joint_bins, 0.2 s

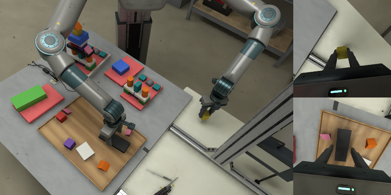R joints 72 31 -99 73 -101 68 -1, 678 -232 54, 0 0 -100, 73 -68 0, 75. L joints 86 35 -124 86 -92 53 -130, 632 272 67, 1 0 -100, 5 100 0, 38. Torso joints 817. Base. Camera 1087 -263 1015, -53 21 -82, 21 97 11

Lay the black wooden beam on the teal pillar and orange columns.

123 125 128 121 127 124 125 149 128 128 128 128 128 128 128 0 128 128 128 128
